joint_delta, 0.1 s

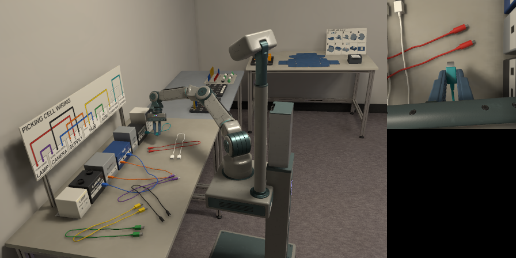R joints 53 66 59 59 -28 88 -111, 621 -227 74, -11 43 -90, 97 23 0, 16. Torso joints 483. Base. Camera -282 1405 980, 34 -83 -44, -94 -34 -8

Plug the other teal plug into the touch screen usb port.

R549462490528547445621484 B500500500
